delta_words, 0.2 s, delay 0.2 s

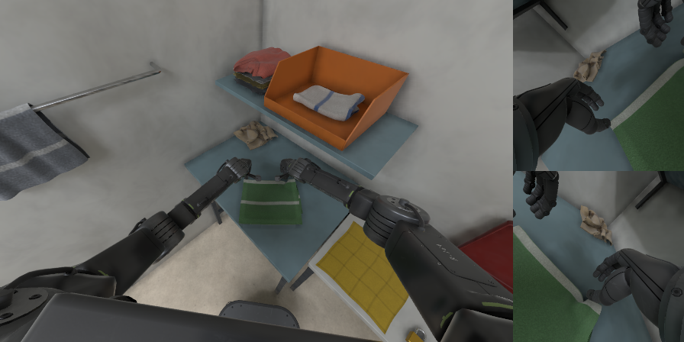R 121 646 513, -2 99 12, -15 -13 98, 24, tips 12 21 104, 18 57 105, 4 58 105, -11 58 102, -23 60 92. L -40 646 514, 2 99 12, -16 12 -98, 24, tips 12 -21 105, 18 -58 105, 3 -58 105, -11 -58 102, -23 -60 92. Base. Head 7 50. Camera 1503, 0 77 63, 100 0 0

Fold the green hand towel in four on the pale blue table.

R right 0 open 1t500500500i500500500m500501500r500500500l500500500 L right 0 open 1t500500500i500500500m500499500r500500500l500500500 B500500500 E500500
